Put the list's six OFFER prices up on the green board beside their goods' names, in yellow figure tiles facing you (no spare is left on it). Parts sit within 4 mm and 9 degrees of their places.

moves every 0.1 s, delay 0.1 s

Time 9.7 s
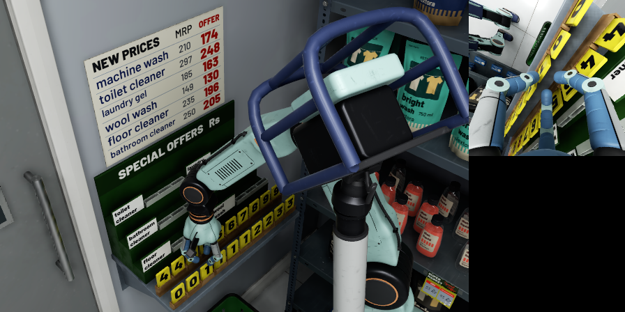C539 R483751459501600499427502568025t500479647i518510646m482510646e543629439

R500512500
R500511500t500505500i496498500m504498500
R500508500
R500505500t500505500i496498500m504498500
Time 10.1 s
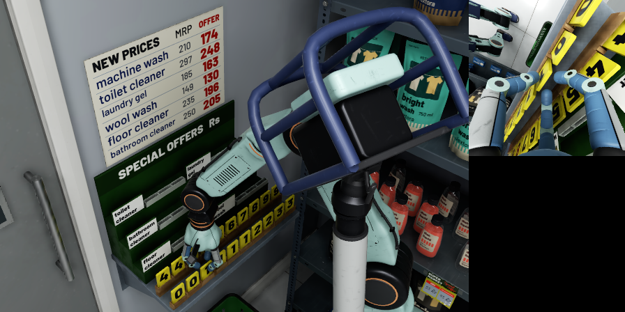C539 R483757459501600499427502568024t500480647i517510647m483510647e540631440

Rt500505500i496498500m504498500
R500501500t500505500i496498500m504498500
Rt500505500i496497500m504497500
R500500500t500500499i496497500m505497500
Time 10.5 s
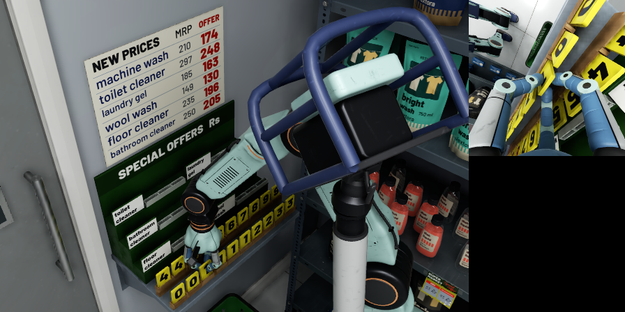C539 R484758459501600499427502568012t500486647i512507647m488507647e539631440

Ri499500500m505497500
R500499500t500500499m506497499
R500494500t500502500i498498499m502498499
R500487500t500508497i491494495m507495495
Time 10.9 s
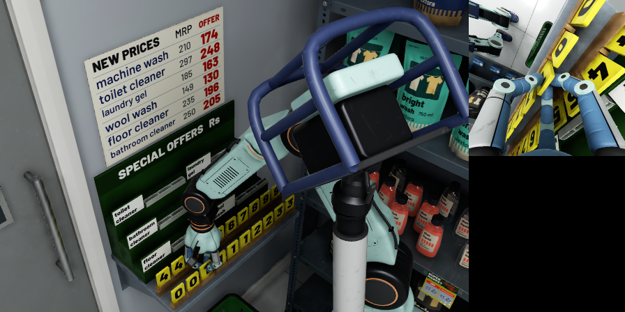C539 R484758459501600499427502568008t500485647i510506647m492505647e539631440

R499475501t500513494i485491491m512491491
R497465503t500515492i483490489m516489488
R492460508
R485459514m516490489
